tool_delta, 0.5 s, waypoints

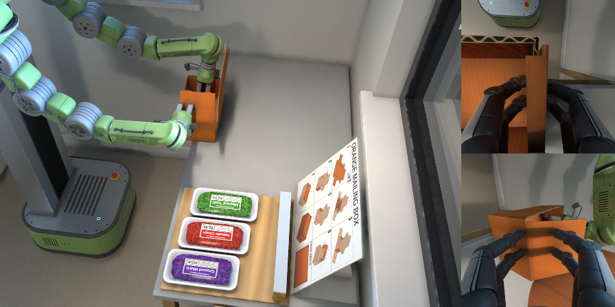R -140 1199 1233, 12 50 86, 6 -86 50, 45, tips 18 -30 146, 18 30 147, -18 31 146, -18 -31 147. L -96 1306 1486, -15 99 6, 13 -4 99, 3, tips 18 4 144, 18 -15 144, -18 -14 143, -18 5 145. Base. Camera 2104, 1 75 66, 100 -1 0

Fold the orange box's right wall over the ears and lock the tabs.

R494493518544500500499t500500500i500499499m500501500r500500501 L504499513500505500497t500479487i500531483m500528485r500469478 B500500500
